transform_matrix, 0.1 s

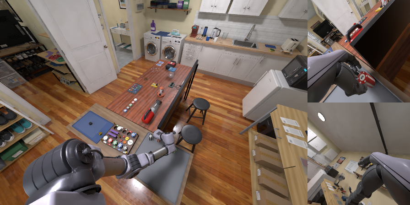R 317 -250 429, 88 0 -47, 47 0 88, 96, tips 15 -12 123, 26 105 124, 5 106 125, -16 106 122, -40 102 103. L 443 378 88, 0 0 -100, 18 -98 0, 47, tips 15 -16 124, 23 -78 125, 5 -78 126, -11 -40 66, -27 -38 59. Base. Head 59 48. Camera 200 68 998, 34 57 -75, 86 -51 0
right matrix: 0.002 0.473 0.881 0.317 1.000 -0.001 -0.001 -0.250 0.000 0.881 -0.473 0.429; gripper: 0.096; thumb: 0.015 -0.012 0.123; index: 0.026 0.105 0.124; middle: 0.005 0.106 0.125; ring: -0.016 0.106 0.122; little: -0.040 0.102 0.103
left matrix: 0.985 0.175 0.000 0.443 0.175 -0.985 0.004 0.378 0.001 -0.004 -1.000 0.088; gripper: 0.047; thumb: 0.015 -0.016 0.124; index: 0.023 -0.078 0.125; middle: 0.005 -0.078 0.126; ring: -0.011 -0.040 0.066; little: -0.027 -0.038 0.059
base: 0.000 0.000 0.000
head: 1.034 0.841

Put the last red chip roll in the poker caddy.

left matrix: 0.985 0.175 0.000 0.442 0.175 -0.985 0.004 0.379 0.001 -0.004 -1.000 0.075; gripper: 0.048; thumb: 0.015 -0.015 0.124; index: 0.024 -0.078 0.125; middle: 0.005 -0.079 0.125; ring: -0.012 -0.040 0.065
head: 1.031 0.841
